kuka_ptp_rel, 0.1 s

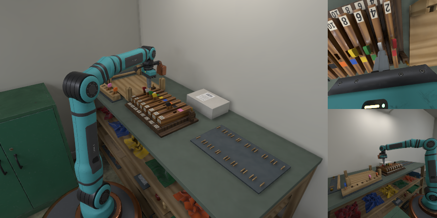R joints -32 2 92 0 85 28, 591 326 1006, 0 0 -100, -6 100 0, 0. Base. Camera -12 -847 1610, 45 73 -51, 85 -53 -1

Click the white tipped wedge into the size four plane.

PTP_REL {A1 -0.03, A2 -0.01, A3 0.51, A4 0.00, A5 -0.49, A6 0.03}
GRIP(0.4)
